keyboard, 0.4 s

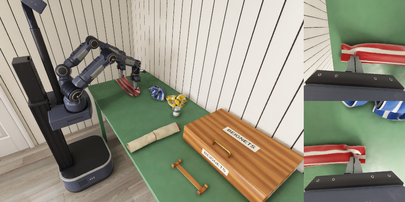R -160 721 1340, -9 99 -6, 53 0 -85, 3. L -326 722 1607, -10 99 -6, 53 0 -85, 3. Base. Camera 794, 0 55 84, 100 1 0

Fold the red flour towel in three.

R> a9 f13 s5 i1 l2 L> a10 f14 s6 i1 l2
